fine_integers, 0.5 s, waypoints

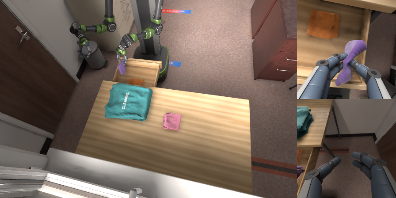R 570 -403 922, 70 1 -71, 3 -100 2, 27, tips 0 -23 146, 12 21 147, -12 21 147. L 526 -87 817, 32 -2 -95, 3 -100 3, 0, tips 0 10 146, 12 -5 147, -12 -5 148. Base. Camera 1421 468 2022, -42 -19 -89, -19 97 -11
57007,-40268,92192,29018,611,11859,2710,0,-2287,14558,1152,2141,14685,-1152,2126,14668,52563,-8739,81656,30719,475,5024,0,0,977,14561,1152,-534,14693,-1151,-454,14799,0,0,0

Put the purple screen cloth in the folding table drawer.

57005,-40259,92197,29019,610,11858,2705,0,-2302,14564,1152,2176,14676,-1151,2205,14649,52727,-1053,73734,27595,1154,4080,0,0,-686,13752,1152,582,14155,-1151,1058,14092,3,7,-1
